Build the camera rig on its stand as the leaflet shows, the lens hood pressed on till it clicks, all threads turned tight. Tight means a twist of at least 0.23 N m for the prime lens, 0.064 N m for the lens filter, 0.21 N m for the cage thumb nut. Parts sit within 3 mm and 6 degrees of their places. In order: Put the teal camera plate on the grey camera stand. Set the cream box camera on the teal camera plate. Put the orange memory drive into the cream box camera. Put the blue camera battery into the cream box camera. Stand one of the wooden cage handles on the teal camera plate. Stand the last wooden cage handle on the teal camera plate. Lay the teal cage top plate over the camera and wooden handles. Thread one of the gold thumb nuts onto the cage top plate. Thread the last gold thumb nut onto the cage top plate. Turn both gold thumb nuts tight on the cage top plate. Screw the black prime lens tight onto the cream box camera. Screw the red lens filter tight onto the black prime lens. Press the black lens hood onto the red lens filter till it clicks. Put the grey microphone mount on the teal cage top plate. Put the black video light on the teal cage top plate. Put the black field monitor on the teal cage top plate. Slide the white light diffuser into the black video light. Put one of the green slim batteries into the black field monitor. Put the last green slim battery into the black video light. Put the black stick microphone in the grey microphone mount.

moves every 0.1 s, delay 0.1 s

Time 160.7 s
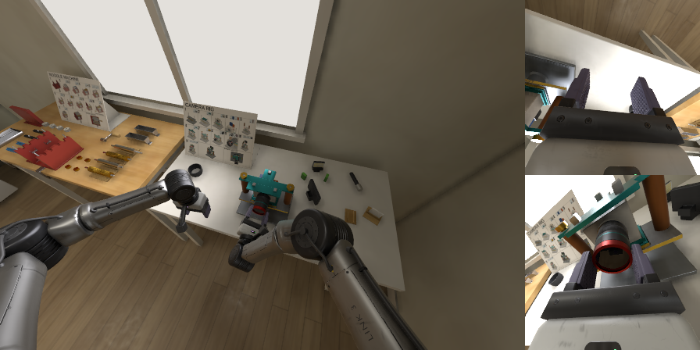C553 R499661333529500596590535472056e534595286 L441655328500600500401500516066e376598279

R500500500
R501500500499500496500
R501500500493500476500e500500500
R500500500486500455500e500501500
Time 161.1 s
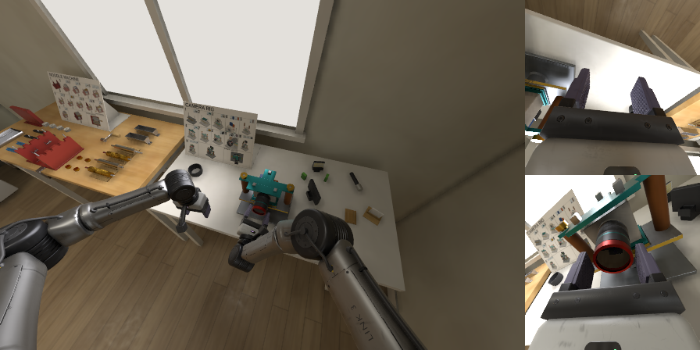C553 R499661333529500596590532472066e534595286 L441655328500600500401500516066e376598279

R500500500483500446500e500501500
R500500500483500444500e500500500
R500500500483500444500e500501500
R500500500482500444500e500500500
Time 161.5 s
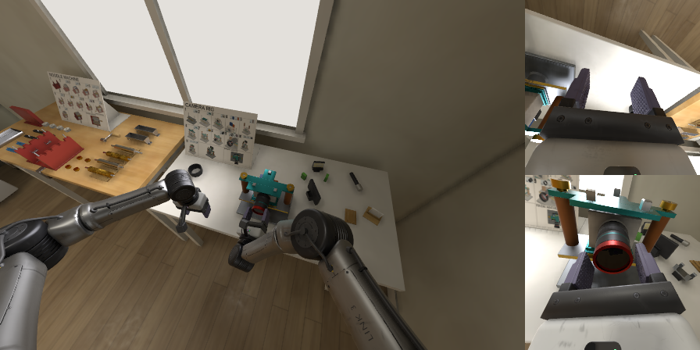C553 R499661333529500596586456474066e534595286 L441655328500600500401500516066e376598279

R500499500482500444500e500500500
R500500500483500443500e500500500
R500500500483500444500e500501500
R500500500482500444500e501500500
